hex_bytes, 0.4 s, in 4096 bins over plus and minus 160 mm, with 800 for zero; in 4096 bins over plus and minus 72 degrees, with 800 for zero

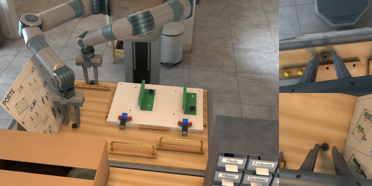R -313 1084 1084, 0 100 0, -99 0 11, 40. L -265 1109 1409, 1 100 0, 99 -1 -10, 39. Base. Camera 1935, -1 65 76, 100 1 0

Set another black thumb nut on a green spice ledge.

800800800800800800AFF8077FC7FF80B7FC800FF9800800800
